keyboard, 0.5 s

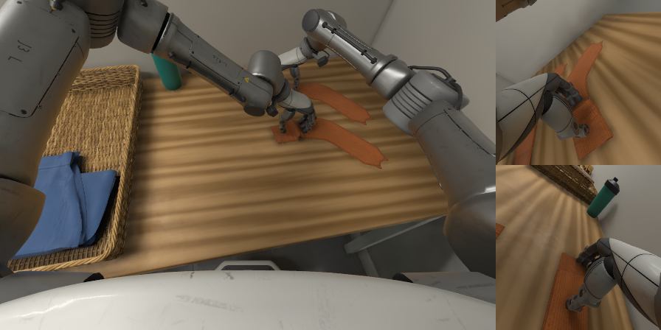R 122 519 651, 0 100 0, -98 0 19, 79, tips 11 3 134, 25 98 136, 6 98 135, -11 99 131. L 147 519 455, 1 100 0, -98 1 -17, 51, tips 13 -18 134, 25 -86 135, 7 -85 135, -11 -80 131. Base. Head 0 58. Camera 1316, 0 85 53, 100 0 0

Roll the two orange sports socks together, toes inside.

R> a1 x23 thumb 1 15 0 index 0 -7 0 middle 0 -7 -1 ring 0 -7 0 L> a2 w1 x1 ring 0 1 0
